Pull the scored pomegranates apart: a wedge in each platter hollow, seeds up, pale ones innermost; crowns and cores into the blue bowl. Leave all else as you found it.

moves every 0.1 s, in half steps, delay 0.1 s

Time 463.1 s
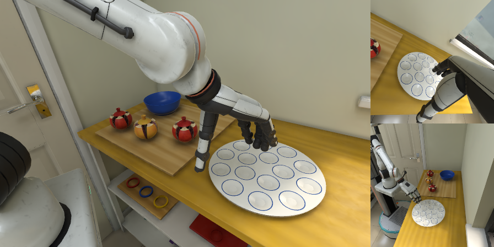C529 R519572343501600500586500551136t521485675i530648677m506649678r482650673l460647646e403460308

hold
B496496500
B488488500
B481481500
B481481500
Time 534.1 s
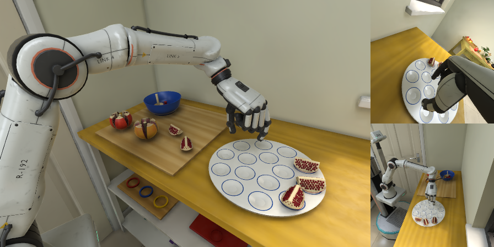C529 R539589392502600500579499439048t521519677i521614678m509562605r486557594l470556585e436512334

R404500555501504503500
R403500556501504503500
R405498557
R405500557501504503500
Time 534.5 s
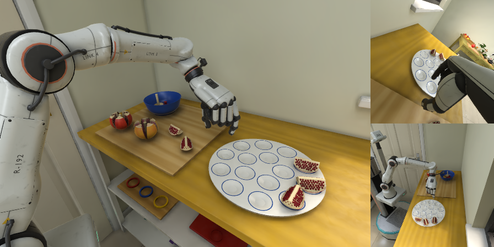C529 R518589404501600500577499437048t521519677i521614678m509562605r486557594l470556585e430511337

R403500556
R403500556501504503500
R403498556
R411500552501504503500
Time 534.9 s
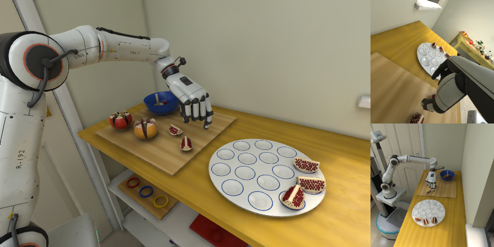C529 R500589415501600500576499435048t521519677i521614678m509562605r486557594l470556585e425512341

R421500546
R440502534499502502500
R461500523
R478500513
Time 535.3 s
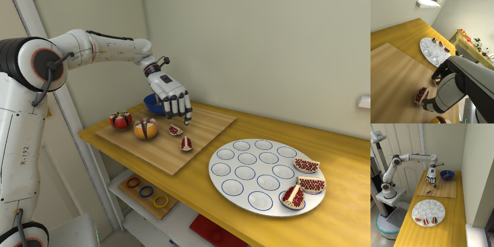C529 R482589426501600499574499433048t521519677i521614678m509562605r486557594l470556585e421515348

hold
hold
hold
R499498497502500501500
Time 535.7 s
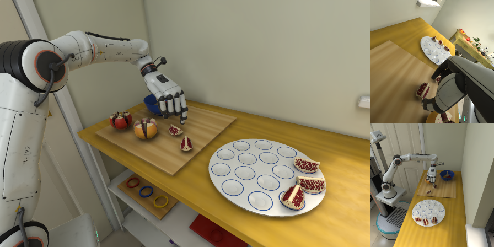C529 R480589428500600499574499433048t521519677i521614678m509562605r486557594l470556585e420515348

R499500497
R501508498500502500500
R502522497500504500500
R500538496
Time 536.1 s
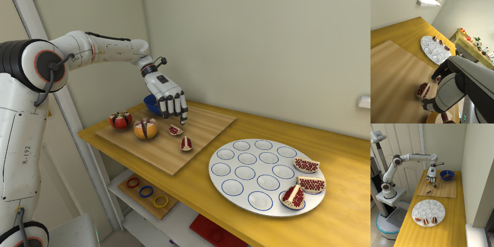C529 R480591428500600500574500432048t521519677i521614678m509562605r486557594l470556585e421515349

R500546496500502500500
R499538497500502500500
R499522497t500503500i500497500
R499510497t500509500i500492500
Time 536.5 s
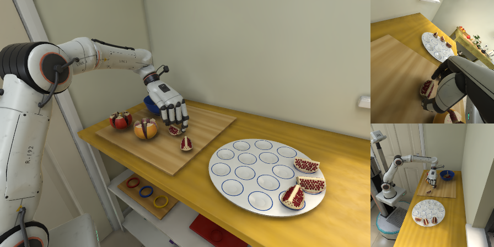C529 R480599427500600499573500431048t521519677i521614678m509562605r486557594l470556585e421516350

R499504497t500501500i500499500
Rt500505500i500496500m500500498r500500498l500500498
Rt500508499i500492499m500499495r500500496l501500496
R498498499r500500496
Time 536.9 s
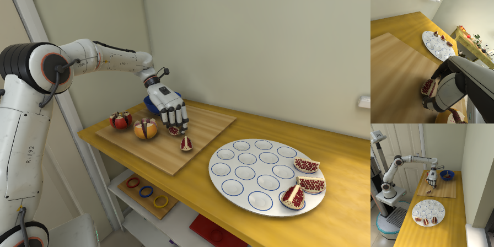C529 R480601427500600500572500431041t521523677i521610678m509562605r486557593l470556584e421517350

Rt501508499i501492499m500500495r500500496l501501496
R499496497i501492499m500500495r500500496l501501496
R503488495m500500496r500500496
R505476491500496500500t500507499m500500496r500501496l500501497
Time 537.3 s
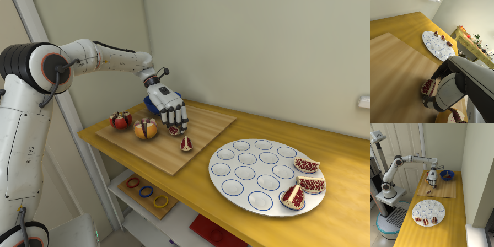C529 R480601427500600500572500431036t521526676i521607678m509562598r486557588l470556579e421517350

R513458478500490500500m500500496r499501496l500501497
R521446461500484500500m500500496r499501496l500501497
R535444442502476501500m500501496l500501497
R543452428502470501500r500502498
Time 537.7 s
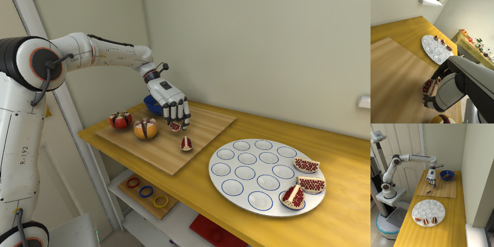C529 R484592422500600500579500438036t521527676i521607678m509562592r486557582l470558574e420510340

R553464415500466500500m500502498r500502498l500501498
R556478410499466497500
R558490407501466498500m500501499r499502499
R557496404501464498500
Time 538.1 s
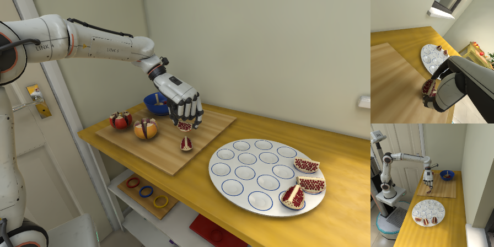C529 R496585404500600500592500460037t521527676i521607678m509564589r486559580l469559572e416502319

R557498404499464497500
R559498405499466497500
R560498403500466500500
R560498403500466500500
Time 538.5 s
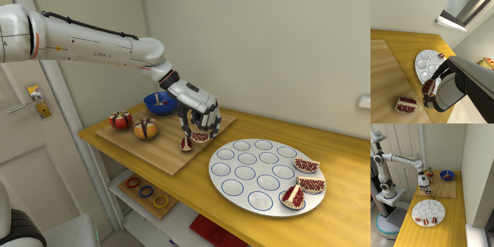C529 R507585386499600500599501484037t521527676i521607678m509564589r485560580l469559572e411499307

R559496405501464498500
R558498407501464498500
R556500410501468498500
R554502418501470498500
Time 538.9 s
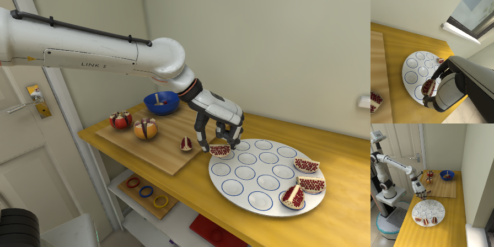C529 R521585363498600500599502514037t521527676i521607678m509564589r485560580l469559572e405498299

R551508423499472497500
R546516427499472497500
R542524434501474498500
R541536436501474498500
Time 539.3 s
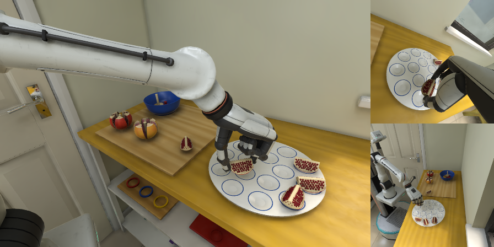C529 R530588349499600500594501533037t521527676i521607678m509564589r485560580l469559572e407498299

R538550441501476498500
R526550457501482498500
R515540474499488497500
R505526487
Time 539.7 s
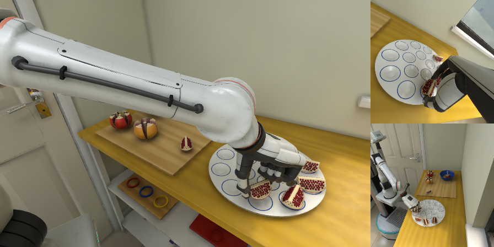C529 R539597337499600500587501549037t521527676i521607678m509564589r485560580l469559572e416499300

R500516496t501505500i501495500
R498508499t500502500i500498500
R497504501t500499500i500501500
Rt500499500i500501500
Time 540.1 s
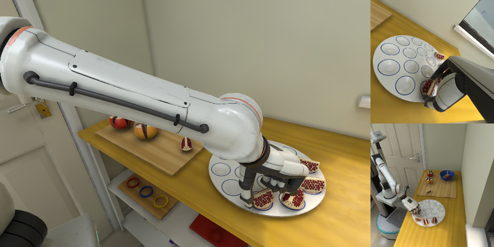C529 R539602335500600500586500551038t521526677i522607678m509564589r485560580l469559572e419500300

Rt500498500i500502500
Rt500498500i500502500
Rt500494500i500506500m500499502r500499502l500499502
Ri500504500m500499508r500498506
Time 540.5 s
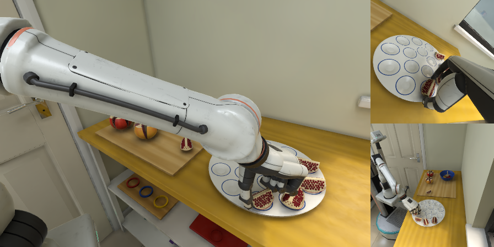C529 R539602335500600500586500551042t521524677i521610678m509564589r485560580l469559572e418499300

Ri500503500m500497511r500499505l501497507
Rm500498510r500498509l501499504
R500490500m500500507l502497505
R500478500m500501505r500499506l501498504
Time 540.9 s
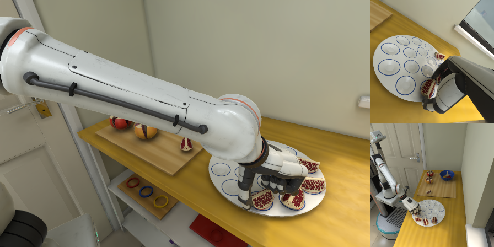C529 R539602335500600500586500551047t521519677i521614678m509561600r486558587l469556578e418499300

R494462506500496500500l501498504
R487452513500492500500r500500502
R475452530500484500500l500501502
R464458544500478500500
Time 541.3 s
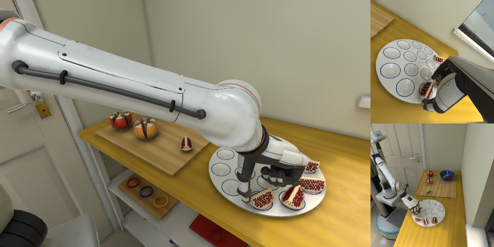C529 R538593337500600500584500555048t521519677i521614678m509562605r486557593l470554583e414499300

R456472558500472500500l500501502
R448488567502466501500
R444498574501464503500
R443500576501464503500
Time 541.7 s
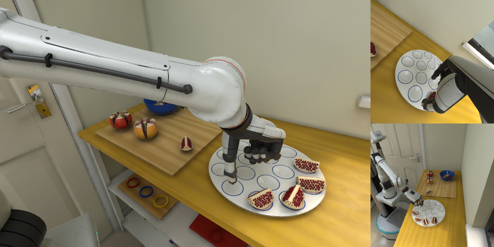C529 R529589349501600499572500570048t521519677i521614678m509562605r486557593l469555585e411499300

R444500574503464502500
R441500575503464502500
R442500573502464501500
R441500575502464501500
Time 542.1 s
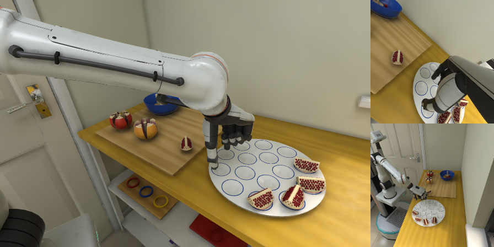C529 R515589367501600499547500588048t521519677i521614678m509562605r486557593l469555585e410499301

R444500574503464502500
R444500574502464504500
R443500576501464503500
R445500572502464501500
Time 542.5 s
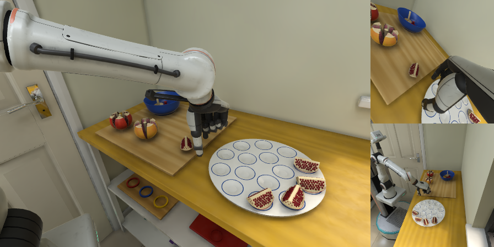C529 R505589381501600499525501597048t521519677i521614678m509562605r486557593l469555585e412499302

R449500565503468502500
R459500553503474502500
R469500537503482502500
R481500524502488501500
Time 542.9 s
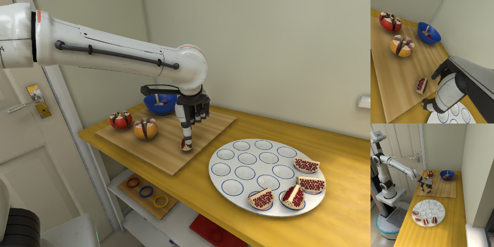C529 R493589397501600499499501600048t521519677i521614678m509562605r486557593l469555585e416500307

R492500509
hold
R499498497502500501500
hold
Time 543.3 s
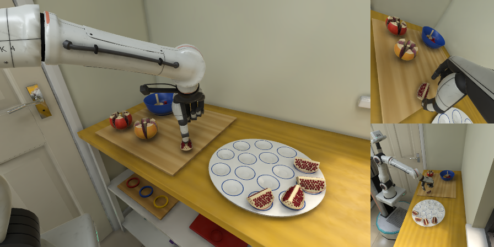C529 R492589399500600499496501600048t521519677i521614678m509562605r486557593l469555585e417500307

hold
R498508499500502500500
R499522497
R501538498500504500500
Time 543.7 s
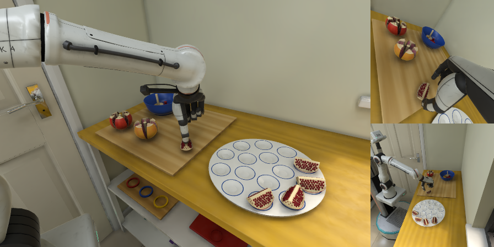C529 R492590399500600500496500600048t521519677i521614678m509562605r486557593l469555585e417500307

R501546498
R498538499
R498524499t500503500i500498500
R499512497t500508500i500492500
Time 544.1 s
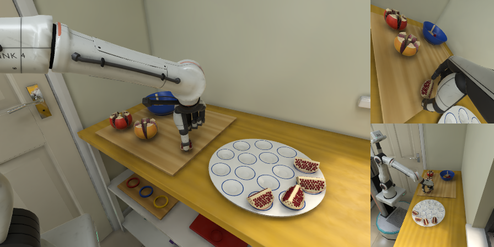C529 R492599399500600499498501600048t521519677i521614678m509562605r486557594l469555585e419500309

R499508497t500501500i500498500
Rt500505500i500496500m500500499r500500499l501500498
Rt501508499i501493499m500500495r500500496l501501496
Ri501492499r500500496l501501496
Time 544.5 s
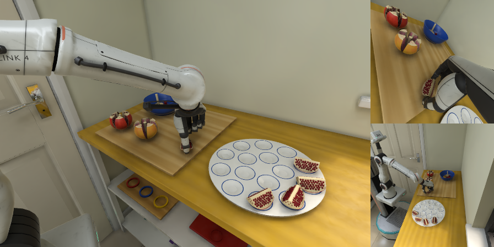C529 R492601399500600500498500600040t521524677i521609678m509562604r486557593l470555584e420500309

Rt500508499i500492499m500500495r500500496l501501496
Rm500500496r500500496l501501496
R508492498500502500500m500500496r500501496
R519484495500504500500m500500496r500501496l500501497
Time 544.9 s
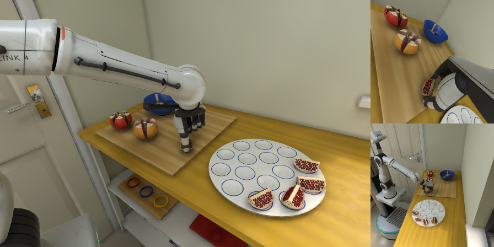C529 R492601399500600500498500600036t521527676i521606678m509562598r486557588l470557579e419500309

R538474490502508501500m500500496r500501496l500501497
R557464487502512501500m500500496r500501496l500501497
R576458485500514500500m500500496r500501497l500501497
R589460483498516499500
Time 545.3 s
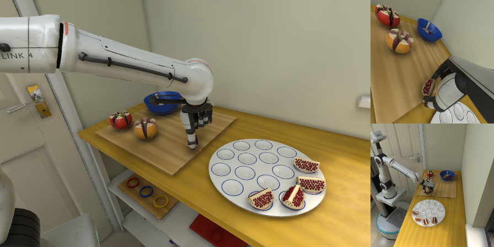C529 R502595397500600500505500600036t521527676i521606678m509562592r486558582l470558574e424501310

R596470480498518499500m500502498r499502498l500501498
R600480481501518498500
R603490480501518498500
R603498480499518497500
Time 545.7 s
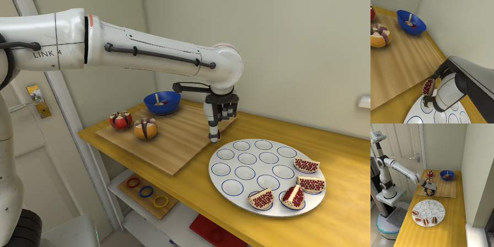C529 R523589394499600500518500598037t521527676i521606678m509564590r486560580l469560572e435505314

R606500479499518497500
R607498480501518498500
R606498479501518498500
R604500478500518496500
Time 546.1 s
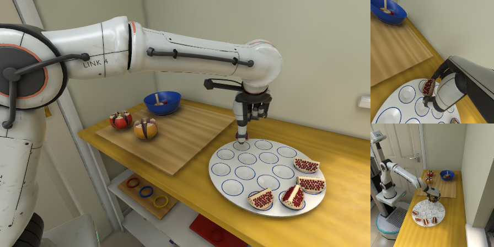C529 R544589390499600500530501596037t521527676i521606678m509564590r486560580l469560572e446510316

R603506480500518496500
R599514482499516497500
R586528484499514497500
R573538488500514496500
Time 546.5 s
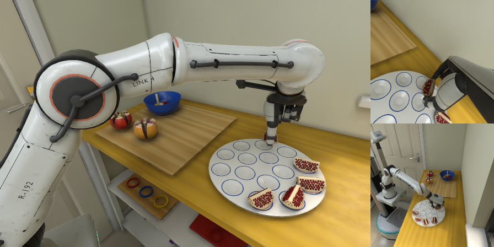C529 R569591385498600499543501590037t521527676i521606678m509564590r486560580l469560572e464524319

R549540492502510497500
R529538494502506497500
R510526499
R502514501t500506500i501495500m500500499r500501499
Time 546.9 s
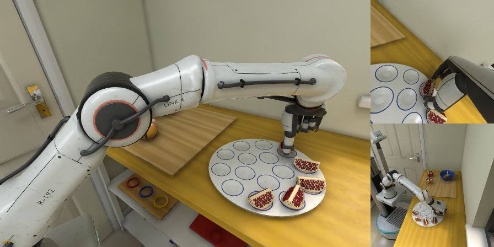C529 R578600383499600500549500587037t521527676i521606678m509564590r486560580l469560572e469529320

R497506501t500502500i500498500m500500499
R497504501t500499500i500501500m500500501r500499500
Rt500498500m500500501r500499500
Rt500498500i500502500
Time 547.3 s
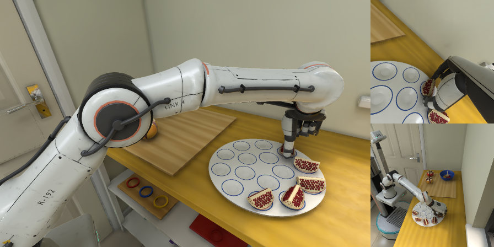C529 R578602383500600500549500587039t521526677i521608678m509564590r486560580l469560572e469529320

R498498499t500498500i500502500
Rt500495500i500505500m500499501r500500502l500499501
Rt500495500m500499507r500497504l501498505
Rm500498510r500498508l501496506
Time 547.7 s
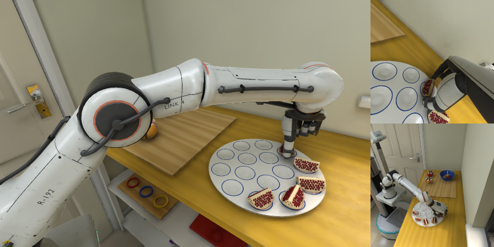C529 R578602383500600500549500587045t521522677i521612678m509563591r486559581l469559573e469529320

Ri500502500m500498510r500499506l501498507
R498494499m500500508r500500504l500499504
R498482499r500500503
R498468499r500500503l501500502
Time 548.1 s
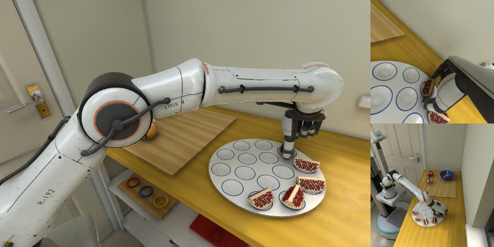C529 R578601383500600500548500587047t521519677i521614678m509562603r486557588l469556580e469529320

R496458500m500500501r500500503l501500502
R490458501r500500503l501500502
R489468503r500500503l500500503
R492480502
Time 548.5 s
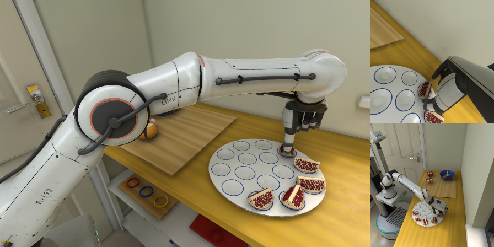C529 R577593384500600500549500587048t521519677i521614678m509562605r486557592l470556583e467527319

hold
hold
hold
Rt501499500i501501500m500500501
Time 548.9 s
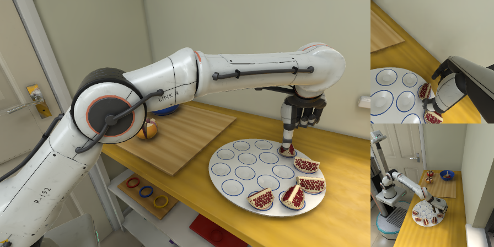C529 R577592384500600500548500587048t521519677i521614678m509562605r486557594l469556585e467527319

Rt500492501i503509502m499501514
Rt500481501i506516502m498512542
Rt500474500i508527499m498550564
Rt501475498i509524497m501580553
Rt501484497m502569525
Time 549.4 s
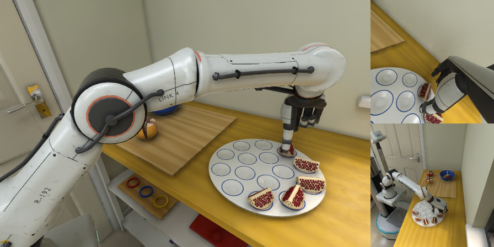C529 R577592384500600500548500587100t521495678i529639679m507593666r486557594l469556585e467527319

Rt500493498m502533503
Rm501512500
Ri501501500m500505500
Rm500504500
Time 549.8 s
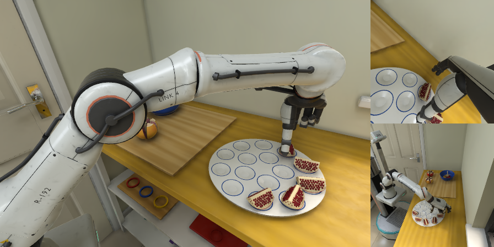C529 R577592384500600500548500587136t521484675i533648677m509647678r486557594l469556585e467527319

hold
Rt500504501i500497501m500499500
R493494500t500511501i500491501m500494500
R484488504t500516501i500488501m500488500
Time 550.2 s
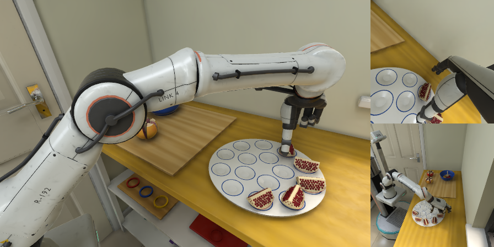C529 R577592384500600500549500587136t521487676i534647678m509648678r486557594l469556585e467527319

R467476508t500514500i500489500m500488500
R450466514t500512500i500489500m500488500
R435454519t500513500i500489500m500488500
R420446524t500515500i500489500m500488500
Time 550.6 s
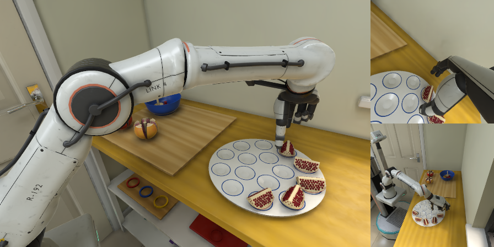C529 R569587386500600501549499587104t522506676i534630678m509632678r486557594l469556585e458519319

R412448527t500513500i500489500m500488500
R409456527t500510500i500489500m500488500
R406468528t500509500i500489500m500488500
R401480529499498502500t500508500i500488500m500488500
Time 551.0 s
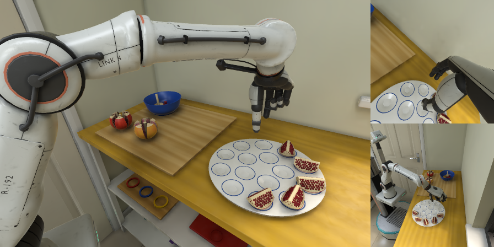C529 R550577393501600500549499587073t521522676i534615678m509616678r486557594l469556585e442508317

R400490531t500508500i500488500m500488500
R398494530t500508500i500487500m500488500
R398496530t500509500i500487500m500488500
R397498532t500509500i500487500m500488500
